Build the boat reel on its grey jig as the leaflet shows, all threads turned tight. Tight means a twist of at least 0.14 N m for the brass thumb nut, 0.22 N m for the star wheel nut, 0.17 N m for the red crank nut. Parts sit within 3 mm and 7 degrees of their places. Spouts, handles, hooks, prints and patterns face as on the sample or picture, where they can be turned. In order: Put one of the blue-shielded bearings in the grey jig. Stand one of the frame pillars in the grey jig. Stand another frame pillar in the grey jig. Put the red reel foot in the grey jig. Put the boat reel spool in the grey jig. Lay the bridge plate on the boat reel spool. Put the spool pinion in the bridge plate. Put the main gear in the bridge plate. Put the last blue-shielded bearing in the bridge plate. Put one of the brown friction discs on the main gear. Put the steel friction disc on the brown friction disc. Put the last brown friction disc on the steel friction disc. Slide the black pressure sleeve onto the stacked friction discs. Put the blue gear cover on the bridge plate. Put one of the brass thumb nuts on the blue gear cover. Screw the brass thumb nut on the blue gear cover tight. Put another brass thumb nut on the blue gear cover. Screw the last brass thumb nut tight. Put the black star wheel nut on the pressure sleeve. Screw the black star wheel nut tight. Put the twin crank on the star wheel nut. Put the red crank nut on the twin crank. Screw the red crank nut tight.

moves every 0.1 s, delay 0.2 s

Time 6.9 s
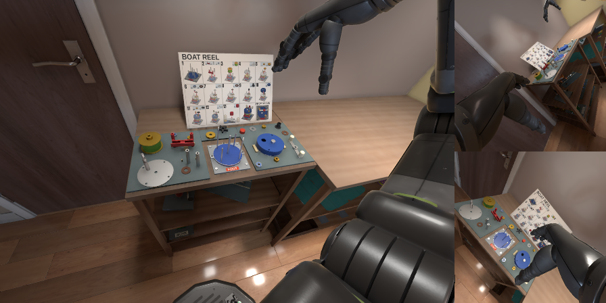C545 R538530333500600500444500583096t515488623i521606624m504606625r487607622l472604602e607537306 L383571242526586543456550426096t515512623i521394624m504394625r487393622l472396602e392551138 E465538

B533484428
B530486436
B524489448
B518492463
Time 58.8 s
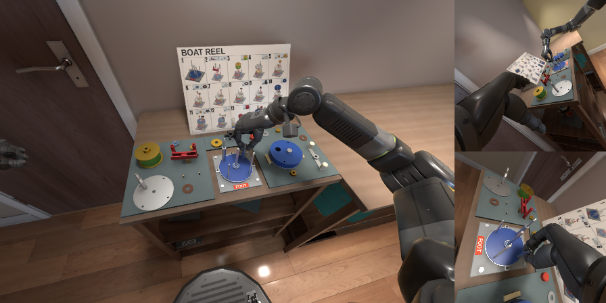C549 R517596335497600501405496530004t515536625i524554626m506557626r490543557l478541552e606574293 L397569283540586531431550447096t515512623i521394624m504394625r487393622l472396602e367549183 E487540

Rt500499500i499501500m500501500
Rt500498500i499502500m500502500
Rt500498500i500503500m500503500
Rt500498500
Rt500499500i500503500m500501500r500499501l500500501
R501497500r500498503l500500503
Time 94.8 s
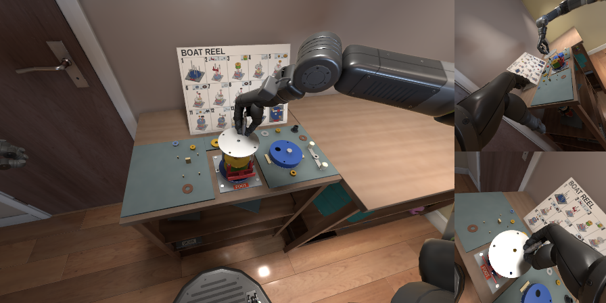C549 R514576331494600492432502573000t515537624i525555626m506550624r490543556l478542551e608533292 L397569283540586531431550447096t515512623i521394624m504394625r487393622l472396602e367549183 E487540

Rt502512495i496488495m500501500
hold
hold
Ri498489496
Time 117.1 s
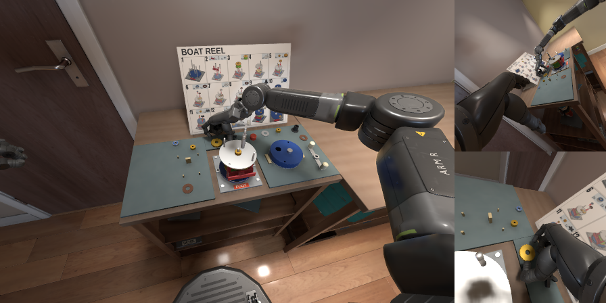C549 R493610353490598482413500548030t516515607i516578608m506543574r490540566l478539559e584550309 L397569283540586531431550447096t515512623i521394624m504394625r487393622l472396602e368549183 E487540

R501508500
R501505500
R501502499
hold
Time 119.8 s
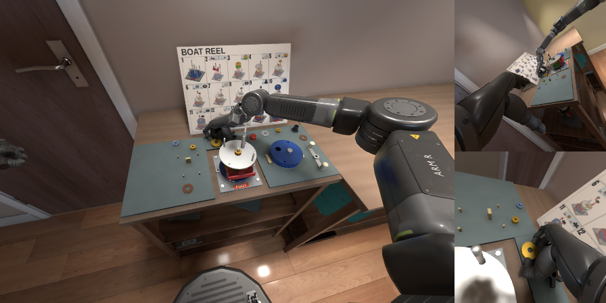C549 R493614353489598482413500549020t517522606i517570608m506545566r490542559l479541553e584552310 L397569283540586531432550447096t515512623i521394624m504394625r487393622l472396602e367549183 E487540

Ri501492498l500501498
R501499499t499505498i501492497
R501495499m500501499r499500499
R501488499t500505498
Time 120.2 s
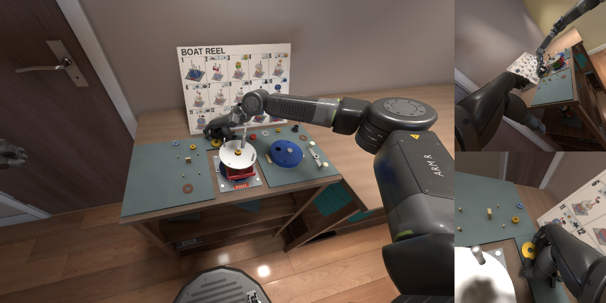C549 R493614353489598482413500549020t517522606i517570608m506545564r490543557l478542551e584552310 L397569283540586531432550447096t515512623i521394624m504394625r487393622l472396602e367549183 E487540

R501477499t500503499i501494498
R502467498t500501500i501496499m500499500
R503456497t500502499i501495498m500499502r500500501l501499501e504477497
R505449495500501499500i501494498
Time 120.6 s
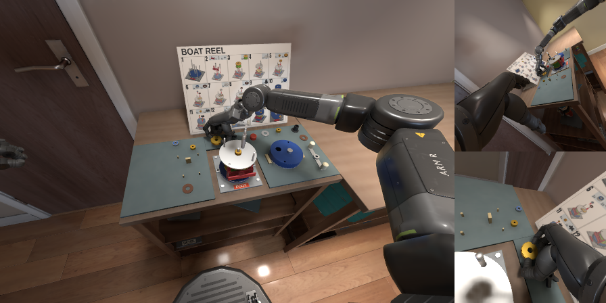C549 R493607353489598482413500549021t517522607i517570608m506545563r489543556l478542551e585549309 L397569283540586531431550447096t515512623i521394624m504394625r487393622l472396602e368549183 E487540

R509445492t500503498m500500501
R513446487500502500500t500504498i501493498m500500499r500500499l500500499
R518447482t500505498
R522452478500501500500t500506498i501492497r500501499l500501499e523477483
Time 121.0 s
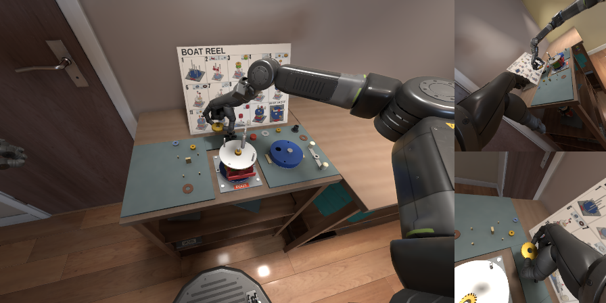C549 R497585349489598482414500551020t517522607i517570608m506545564r490542557l478541552e589540306 L397569283540586531432550447096t515512623i521394624m504394625r487393622l472396602e368549183 E487540

R528459472500501500500m500501499
R532469467
R533484466500501500500
R530497470
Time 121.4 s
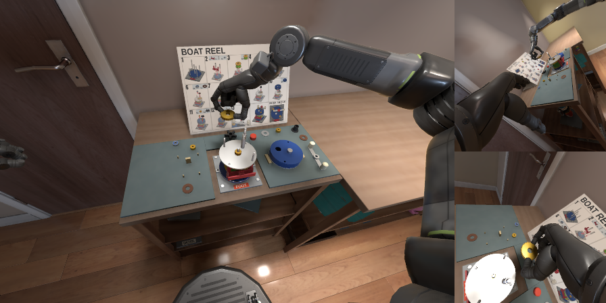C549 R507571339489598483415499552021t517522607i517570608m506545563r490543556l478542551e600533298 L397569283540586531432550447096t515512623i521394624m504394625r487393622l472396602e368549183 E487540

R521507480
R511510489499500500500
R504509496
hold
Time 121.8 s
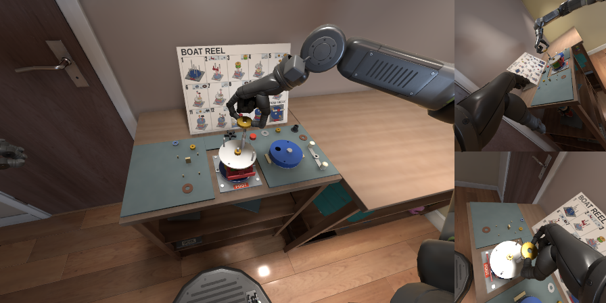C549 R514573332489598483415499553021t517522607i517570608m506545563r490543556l478542551e609535292 L397568283540586531431550447096t515512623i521394624m504394625r487393622l472396602e367549183 E487540

R501501500
hold
hold
hold
hold
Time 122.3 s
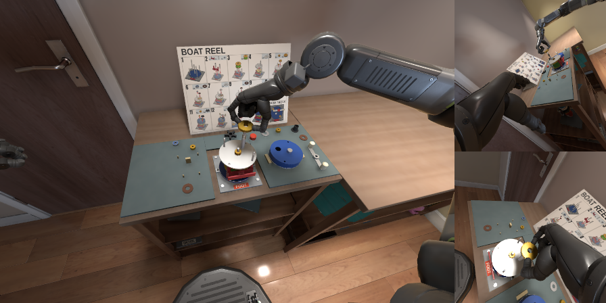C549 R514574332489598482415500553021t517522607i517570608m506545563r490543556l478542551e609536292 L397569283540586531431550447096t515512623i521394624m504394625r487393622l472396602e367549183 E487540

R501500500
R501502500
R501504500
R501505500
R501505500
R501504500
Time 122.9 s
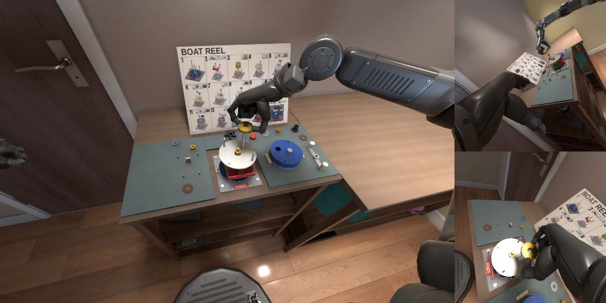C549 R514576332489598482415500553021t517522607i517570608m506545563r490543556l478542551e609537292 L397569283540586531431550447096t515512623i521394624m504394625r487393622l472396602e367549183 E487540

R501504499
R501505499
R501505499
R501505500e499497500
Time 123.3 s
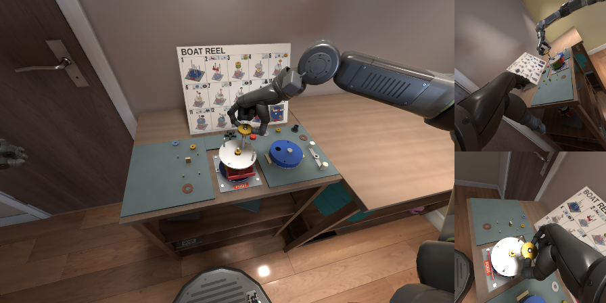C549 R514578332489598482415500553021t517522607i517570608m506545563r490543556l478542551e609537292 L397569283540586531431550447096t515512623i521394624m504394625r487393622l472396602e367549183 E487540

R501504500e499498500
R501504499
R501505499
R501505499
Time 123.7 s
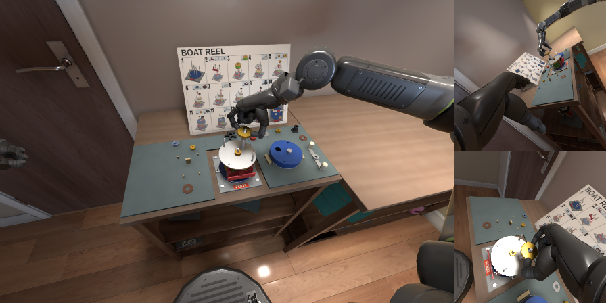C549 R514581332489598482415500553021t517522607i517570608m506545563r490543556l478542551e609538292 L397569283540586531431550447096t515512623i521394624m504394625r487393622l472396602e367549183 E487540

R501504500
hold
hold
hold
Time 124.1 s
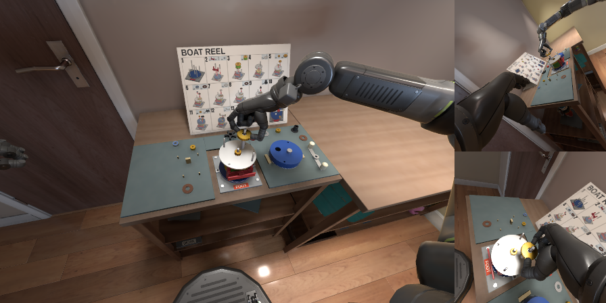C549 R514582332489598482415500553021t517522607i517570608m506545563r490543556l478542551e610538292 L397569283540586531431550447096t515512623i521394624m504394625r487393622l472396602e367549183 E487540

R501505499
R501512499
R501518499
R501519500
R501518500
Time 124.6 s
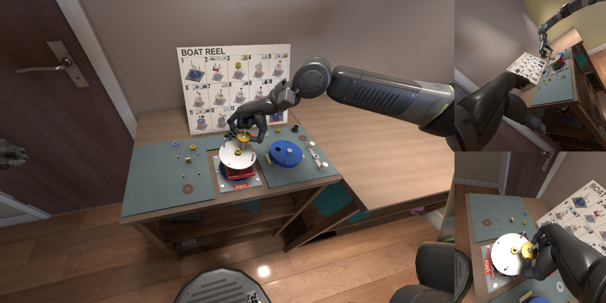C549 R514587332489598482415500553021t517522607i517570608m506545563r490543556l478542551e610540292 L397569283540586531431550447096t515512623i521394624m504394625r487393622l472396602e367549183 E487540

R501517499
R501512499
R501509499
hold
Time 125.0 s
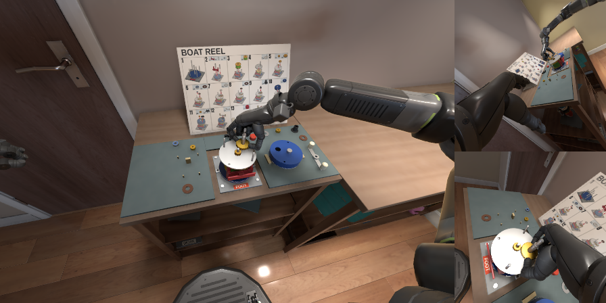C549 R514594332489598482415500553021t517522607i517570608m506545563r490543556l478542551e610543292 L397569283540586531431550447096t515512623i521394624m504394625r487393622l472396602e367549183 E487540

hold
hold
Rt500504498i501494498
R501500500t500501500i500498500
Rt500499500i500501500
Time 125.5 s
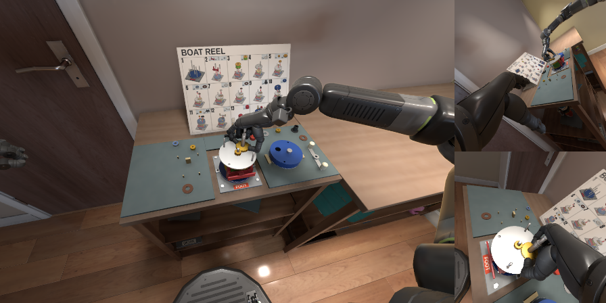C549 R514595332489598482415500553021t517522607i517570608m506545563r490543556l478542551e610543293 L397569283540586531431550447096t515512623i521394624m504394625r487393622l472396602e367549183 E487540

Rt500498500i500501500
R500499499t500498500i500502500
Rt500497500i500502500
hold
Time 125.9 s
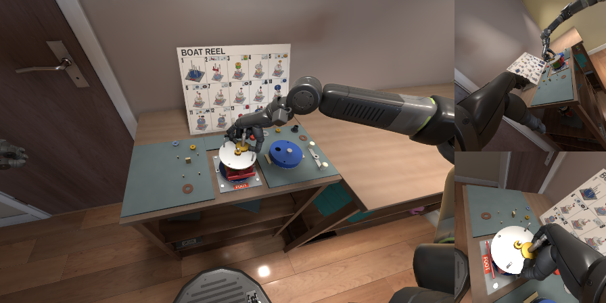C549 R514595332489598482415500553023t517520607i517572608m506545563r490543556l478542551e610543293 L397569283540586531431550447096t515512623i521394624m504394625r487393622l472396602e367549183 E487540

Rt500499500i500502500m500499502r500499502l500499501
R501497499t500501499i500501499m500498506r500498503l501498503
R501488499m500498507r500497504l501498506
R501477500t499501500m500499507r500499506l500500504e499490499
R501464500m500500505l500499502e499485498
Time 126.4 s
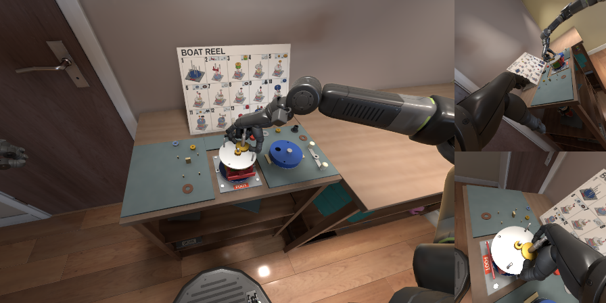C549 R514593332489598482415500553025t517519606i517574607m506543568r490541559l478540554e610543293 L397569283540586531431550447096t515512623i521394624m504394625r487393622l472396602e367549183 E487540

R501457500r500500504l500500502e498481498
R500456500m500500502e497483499
R497461501501500499500t500502499i500498500r500500502l501500503
R485472503502500498500t500504499i500495500l501499502
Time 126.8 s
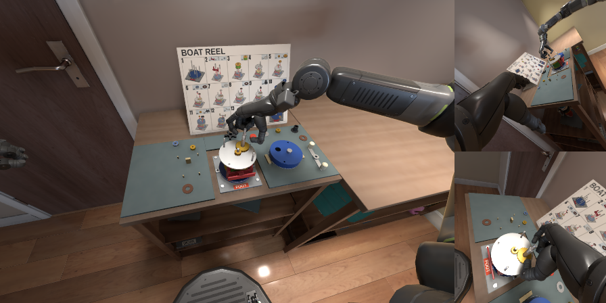C549 R514581332489598483415500553024t516519607i517574607m506543573r490540564l478540557e609537292 L397569283540586531431550447096t515512623i521394624m504394625r487393622l472396602e367549183 E487540

R473485508504500497500r500500501
R460500512506499496500
R452510515507499496500t501500500
R449519515508499496500t501503500i501497499m500500499r500500499l500500499e452491526
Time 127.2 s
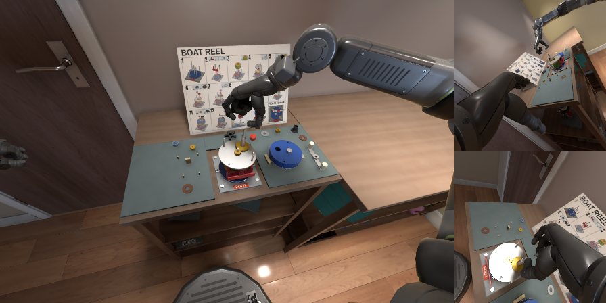C549 R507572335492599486415501553019t516523606i517570607m506543574r490540566l479539560e601531297 L397569283540587531431550447096t515512623i521394624m504394625r487393622l472396602e367549183 E487540

R449523515508499496500t501502500i500500501m500501500r500499500l500501500e450491524
R450526515509499496500t500502500i500497500r500500499
R452529515508499496500i500501501m500500501r500500501l500500501
R454531514509499496500i500501500
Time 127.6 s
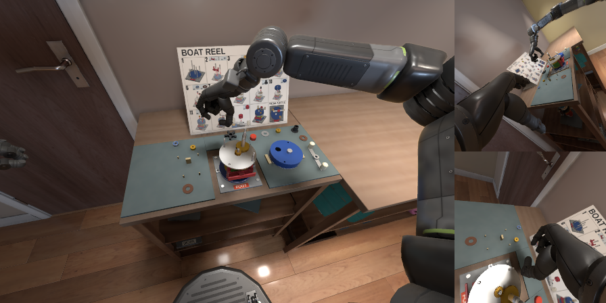C549 R488579341498600495414501551016t517525606i517568608m506544574r490540566l479539559e582529307 L397569283540587531431550447096t515512623i521394624m504394625r487393622l472396602e367549183 E487540

R455533514509499496500t500499500
R456536513509499496500
R459538512508500496500e448512507
R465538510508500496500
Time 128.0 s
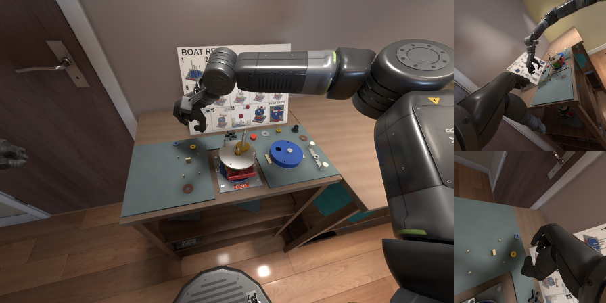C549 R470591347504600506413501550016t517525606i517569608m506543574r490540567l478539560e562532312 L397569283540587531431550447096t515512623i521394624m504394625r487393622l472396602e368549183 E487540

R474535508507499497500
R485530505506499498500
R494521503
R499511500502500500500
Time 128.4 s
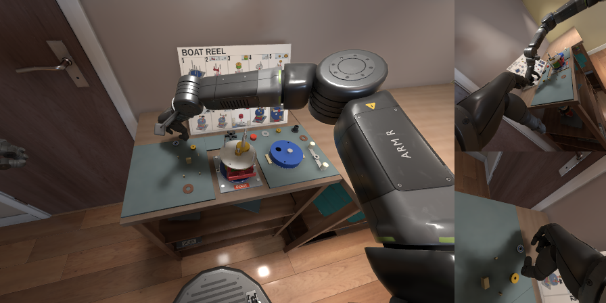C549 R457606351510598515413501549016t517525606i517569608m506543574r490540567l478539560e548538314 L398569283540586531431550447096t515512623i521394624m504394625r487393622l472396602e368549183 E487540

R501504499
R501501499
hold
hold
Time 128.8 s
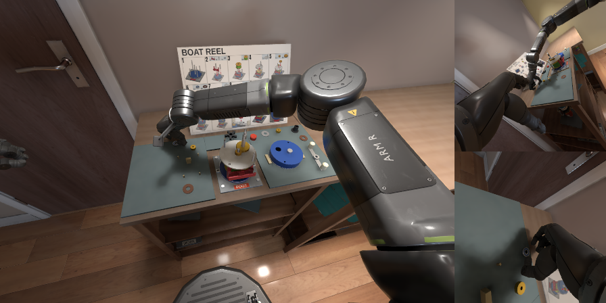C549 R456610352510598518413500549016t517525606i517569608m506543574r490540567l478539560e546540314 L398569283540586531431550447096t515512623i521394624m504394625r487393622l472396602e368549183 E487540

hold
hold
R502503500
R502507500
R501510500
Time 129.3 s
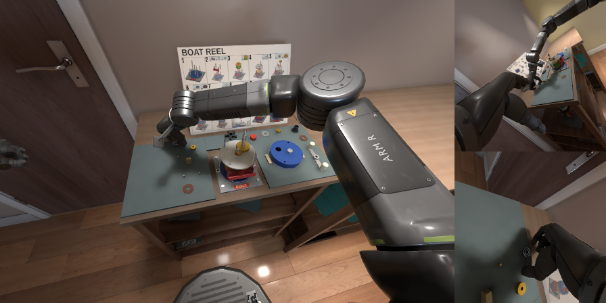C549 R456611352510598518413500549016t517525606i517569608m506543574r490540567l478539560e546540314 L398569283540586531432550447096t515512623i521394624m504394625r487393622l472396602e368549183 E487540

R501508499
R501505499
hold
hold
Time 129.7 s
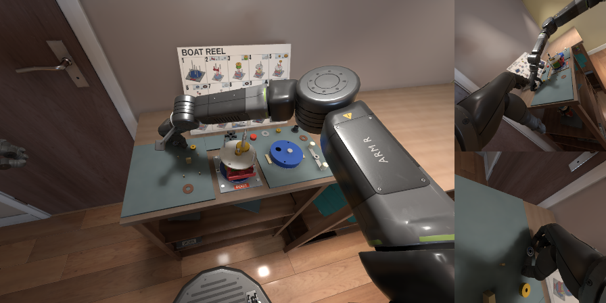C549 R456614352510598518413500549016t517525606i517569608m506543574r490540567l478539560e546542314 L398569283540586531431550447096t515512623i521394624m504394625r487393622l472396602e368549183 E487540

Rt500502500i500498500
Rt500505500i500495500
hold
Ri500495500
Rt500502500i500495500
hold
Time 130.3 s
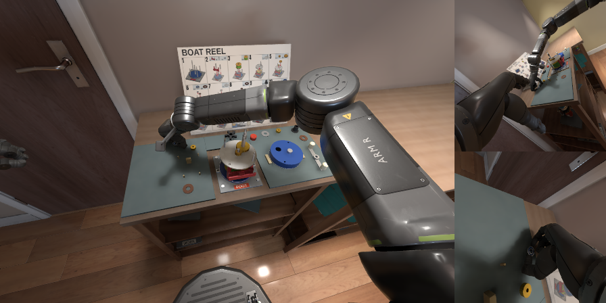C549 R456614352510598518413500549010t517529606i518565607m506543574r490540567l478539560e546542314 L398569283540586531432550447096t515512623i521394624m504394625r487393622l472396602e368549183 E487540

Rt500498500i500499500r500500499
Rt500501499i500498499m500500499r500500498l501500499
Rt501504498i501496498m500500497r500500497l501500497
R501499499t501505498i501495498r500500497
Rt501505498i501494498m500500497r500500497l501500497
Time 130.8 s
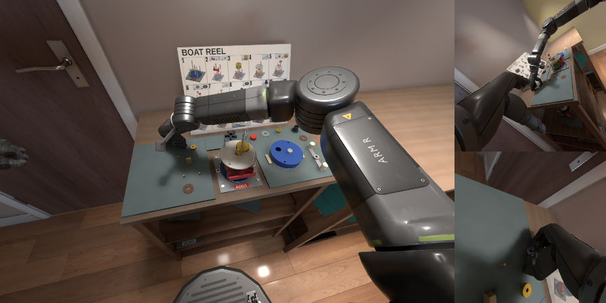C549 R456614352510598518413500549009t517529606i518563607m506543574r490540565l479539559e546542314 L398569283540586531431550447096t515512623i521394624m504394625r487393622l472396602e368549183 E487540

Rt500505499m500500497r500500497
Ri501493498m500500497r500500497l501500498
Rt500505498m500500497r500500497l500500498
Rm500500497l500500498
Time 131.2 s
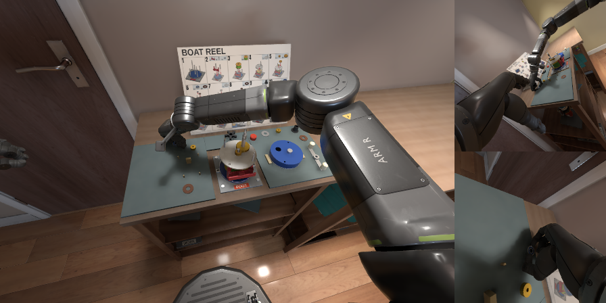C549 R456614352510598518413500549007t518531606i518563608m506543570r490540562l479539556e546542314 L398569283540586531431550447096t515512623i521394624m504394625r487393622l472396602e368549183 E487540

Rm500500497r500501497l500500498
R501496499
R501490499m500500497l500501498
R504482496501498500500
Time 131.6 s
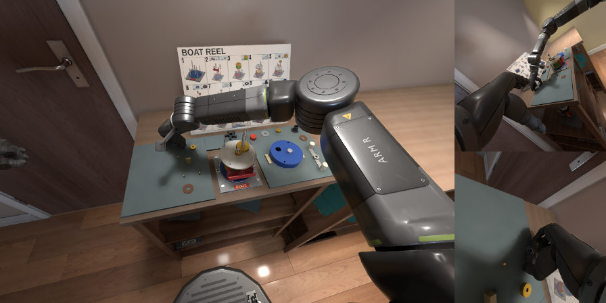C549 R456614352510598518413500549007t518531606i518562608m506543566r490540558l479539553e546542314 L398569283540586531431550447096t515512623i521394624m504394625r487393622l472396602e368549183 E487540

R511476490501494500500m500501498r499501499
R520472480500489500500
R529468471500484500500m500501499r500501499l500501499e540478496
R536466465500481500500
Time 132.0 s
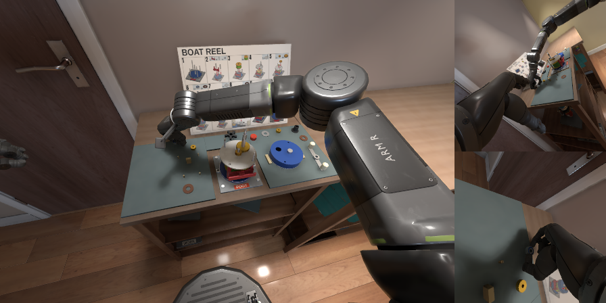C549 R458608349509598519411500545007t518531606i518562608m506544563r490541557l479540552e552538314 L398569283540586531432550447096t515512623i521394624m504394625r487393622l472396602e368549183 E487540

R541466463500480500500
R543468464499480500500r499502499l500501500
R545467466499479500500
R547467469499479499500
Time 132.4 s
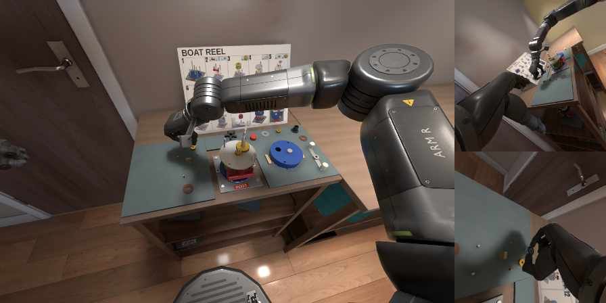C549 R471596337504598521402500522008t518531606i518562608m506545562r490542556l478541551e572531311 L398569283540586531432550447096t515512623i521394624m504394625r487393622l472396602e368549183 E487540

R549467474500479499500e551499480
R552468481500480499500e549503478
R555470489499480500500e547509477
R552479497499481500500e539516480
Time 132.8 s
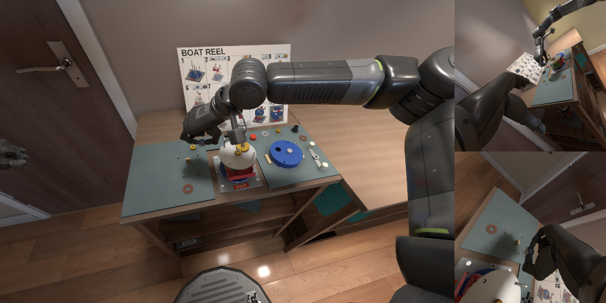C549 R491582325499598522400500492008t518531606i518562608m506545562r489543556l478542551e592531303 L397569283540586531432550447096t515512623i521394624m504394625r487393622l472396602e367549183 E487540

R545494504499483500500e530517484
R532509507499487500500
R519521506499490499500
R508526503499494499500
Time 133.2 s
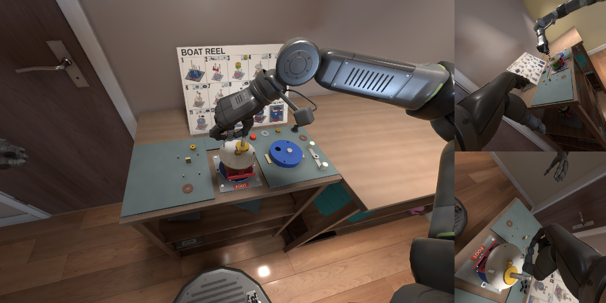C549 R507578325493598521405500470008t518531606i518562608m506545562r489543556l478542551e604537296 L397569284540586531431550447096t515512623i521394624m504394625r487393622l472396602e367549183 E487540

R502523501500497499500
R501516500
hold
R501502499
